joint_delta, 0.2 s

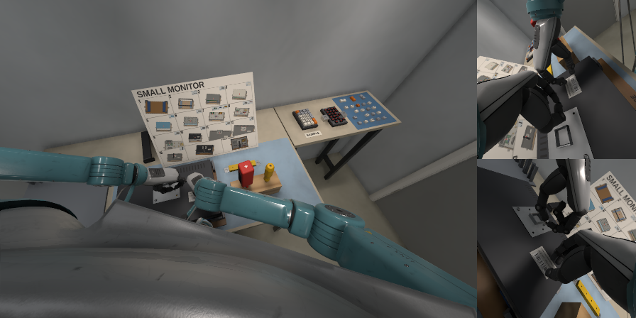R joints 39 -10 -90 84 10 -66 47, 272 210 83, 0 0 -100, 64 77 0, 20, tips 15 29 124, 21 64 125, 4 64 125. L joints 71 87 -123 128 21 -16 34, 256 297 104, 0 0 -100, -70 72 0, 0, tips 17 -36 106, 19 -54 108, 7 -45 64. Torso joints 429. Base. Head 16 58. Camera 99 19 663, 51 14 -85, 27 -96 0

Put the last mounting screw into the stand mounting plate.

R500500500500500500500499t500500500i500500500m500500499 L410467539458285514710501t500497498i500503498m500500500 B500500500
